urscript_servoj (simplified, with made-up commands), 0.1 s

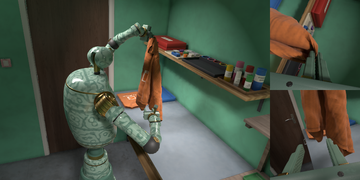R joints 50 39 -77 106 -47 14 -86, 419 33 324, 22 97 -12, 98 -22 0, 49. L joints 136 33 -83 92 106 -140 32, 503 261 835, 81 50 -31, 26 17 95, 4. Torso joints 480. Base. Camera -181 -1191 1107, 33 85 -42, 94 -34 5
right: servoj([0.8711, 0.6825, -1.3433, 1.8530, -0.8207, 0.2502, -1.5082])
right: rq_move(141)
left: servoj([2.3692, 0.5721, -1.4551, 1.5973, 1.8560, -2.4434, 0.5599])
left: rq_move(246)
set_torso([0.480])
set_base([0.000, 0.000, 0.0000])

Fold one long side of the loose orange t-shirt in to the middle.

right: servoj([0.8735, 0.6649, -1.2981, 1.7706, -0.8261, 0.3920, -1.5762])
right: rq_move(134)
left: servoj([2.4108, 0.5181, -1.5450, 1.5312, 1.9152, -2.5117, 0.6669])
left: rq_move(243)
set_base([0.000, 0.000, 0.0001])
